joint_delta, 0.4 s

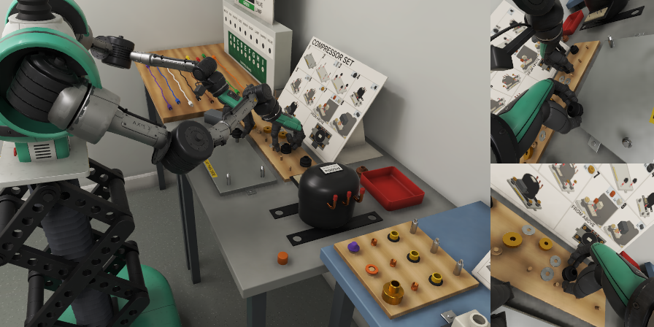R joints 57 7 -57 63 18 -67 48, 634 -6 830, 0 0 -100, 100 0 0, 37, tips 15 21 124, 24 74 125, 6 73 125, -10 40 66, -21 39 59. L joints 51 45 -62 104 49 -57 18, 512 98 850, 0 0 -100, -81 58 1, 27, tips 15 -24 124, 24 -66 125, 6 -65 125, -10 -43 56, -22 -42 51. Torso joints 276. Base. Camera 127 -993 1485, 30 78 -55, 93 -36 -1

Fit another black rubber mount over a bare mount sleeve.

R499500500499499502501488t500506500i500494500m500492500r500500500l500500500 L499503501503500501500484t500488497i499503499m500507497r500501500l501501501 B500500500
